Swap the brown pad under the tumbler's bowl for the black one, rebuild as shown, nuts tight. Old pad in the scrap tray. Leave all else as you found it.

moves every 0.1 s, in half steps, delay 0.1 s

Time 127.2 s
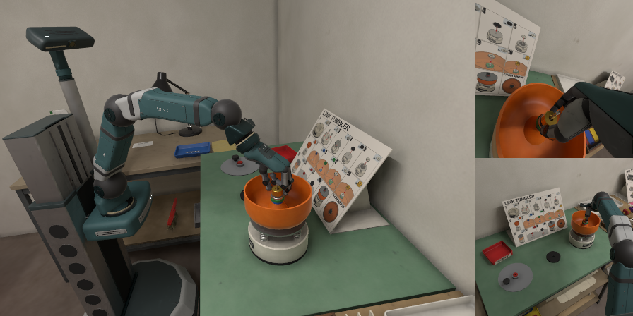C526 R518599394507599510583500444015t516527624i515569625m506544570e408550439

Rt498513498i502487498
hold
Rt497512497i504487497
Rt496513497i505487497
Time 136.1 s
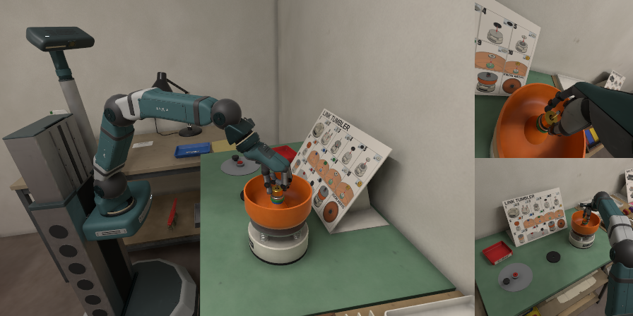C526 R518599394507599510583500444004t500535625i529562625m506544570e408550439

Rt497497500i504503500
Rt502494500i497506500
Rt511491500i490509500
Rt517491500i484508500
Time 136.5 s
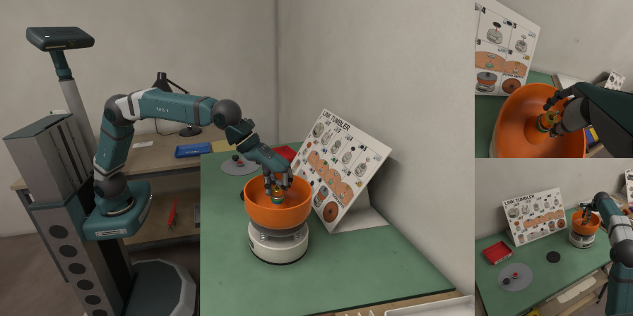C526 R518599394507599510583500444010t499531625i531566626m506544570e408550439

Rt516495500i486504500
Rt509502499i491497499
Rt504510498i498490498
Rt501514497i501485497
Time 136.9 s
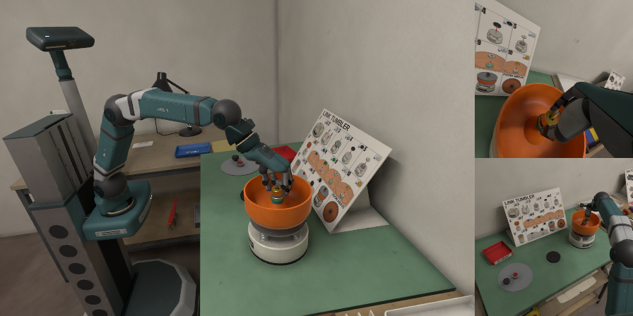C526 R518599394507599510583500444017t516526625i515570625m506544570e408550439

Rt498513497i502486497
hold
Rt497513497i503487497
Rt496514497i504487497
Rt495515498i505486497
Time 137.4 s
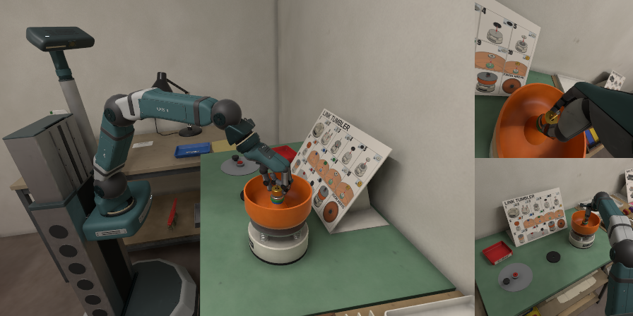C526 R518599394507599510583500444013t513528624i516567625m506544570e408550439

Rt495516498i505485497
Rt497517498i505485497
Rt498517497i503484496
Rt500517498i500484496
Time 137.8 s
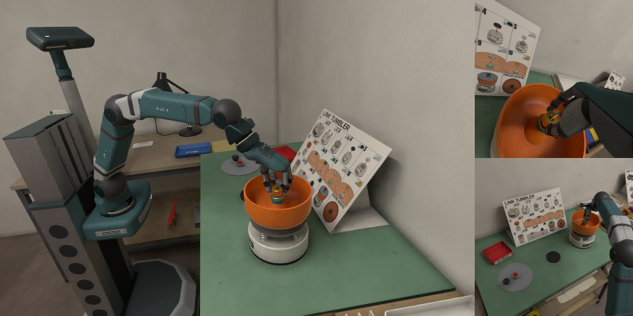C526 R518599394507599510583500444008t505531625i526565626m506544570e408550439

Rt495503499i503497499
Rt495500500i504500500
Rt495498499i504502499
Rt500496500i500504500
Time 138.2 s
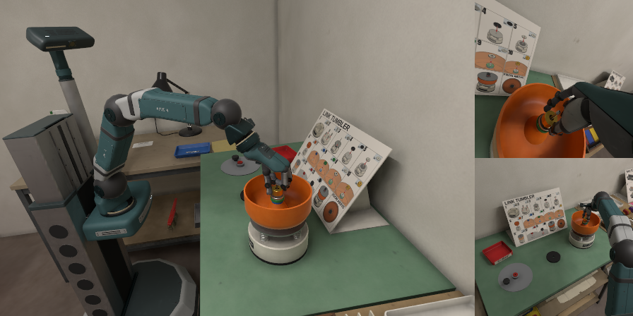C526 R518599394507599510583500444005t498533625i531562626m506544570e408550439

Rt508492500i493508500
Rt516491500i486509500
Rt518492500i484506500
Rt512498500i489501500
